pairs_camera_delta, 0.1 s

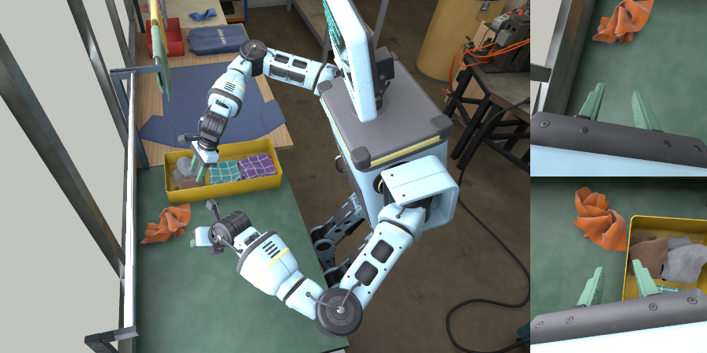R -239 -10 1235, -38 75 54, -51 -65 56, 44. L -185 196 1043, -51 32 80, 85 8 52, 43. Base. Camera 1086, 2 -66 -75

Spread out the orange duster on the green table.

R: position x=-5 y=+3 z=-1 rotation rx=+2.1 ry=-3.5 rz=-5.5 | L: position x=-4 y=+1 z=+3 rotation rx=+1.0 ry=+0.7 rz=+0.8 | base forward=+0 left=+0 turn_left=+0.0
